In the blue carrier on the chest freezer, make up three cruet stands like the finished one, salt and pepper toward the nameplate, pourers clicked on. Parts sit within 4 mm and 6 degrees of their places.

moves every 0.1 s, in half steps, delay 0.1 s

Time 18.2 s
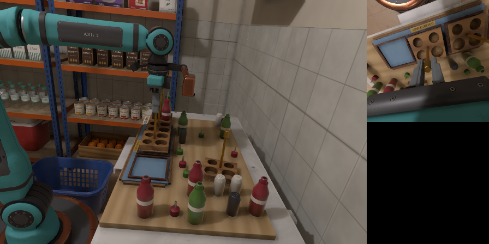C524 R482575441500600500508500600015

R498508500
R498508500
R498510500
hold
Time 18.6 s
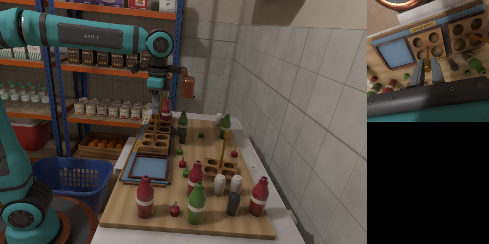C524 R482577441500600500508500600015

R498504500
hold
hold
R498500500500500500519
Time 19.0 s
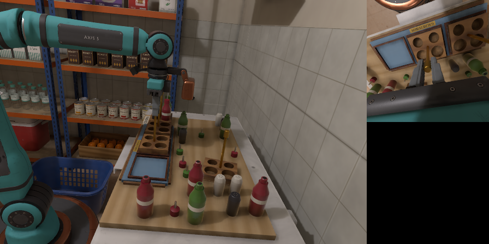C524 R482579441500600500508500600015

hold
hold
hold
R498490498
R498476498
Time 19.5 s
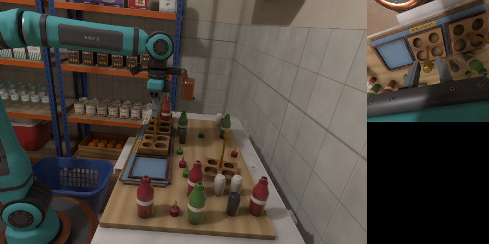C524 R482579441500600500508500600034

R502456498500502500500
R508434495500504500500
R529430484500512500500
R559442467500524500500
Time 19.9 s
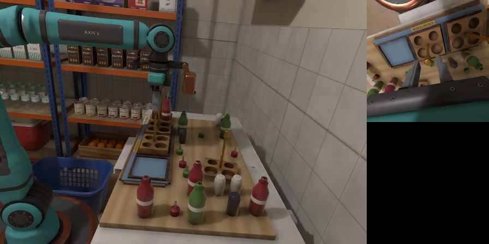C524 R483572441500600500509500600034

R593464449500536500500
R621482437500544500500
R635492430500550500506
R642498424500552500500
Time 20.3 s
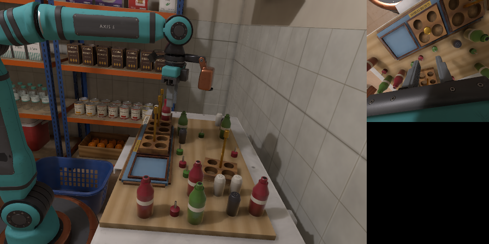C524 R498566433500600500528500596034

R643498423500554500500
R643500422497554499500
R640504426497552499500
R631510431497548499500
